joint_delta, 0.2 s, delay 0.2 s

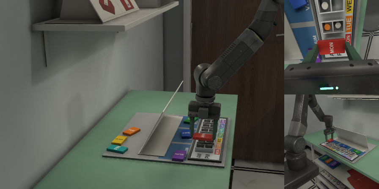R joints -21 33 102 -1 43 -67, 477 89 73, 3 0 -100, -100 2 -3, 69. Torso joints 441. Base. Camera 350 1448 645, 24 -93 -29, -97 -24 -3

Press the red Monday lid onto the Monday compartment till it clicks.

R488527504507484500490 B500500500
